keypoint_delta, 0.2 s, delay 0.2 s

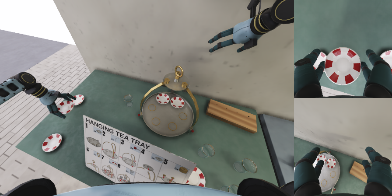R 332 226 453, 0 77 64, 100 0 0, 108, tips 19 -62 131, 19 62 131, -19 59 131, -19 -59 131. L -473 542 353, 33 94 1, -10 5 -99, 108, tips 18 62 131, 19 -62 131, -19 -53 133, -19 53 134. Base. Head 0 52. Camera 635, 0 79 61, 100 0 0

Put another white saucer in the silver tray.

R501500501494501499503501499t500500500i500500500m500501500r500500500 L583496561357521554477499519i500500500m500516502r500484502 B500500500
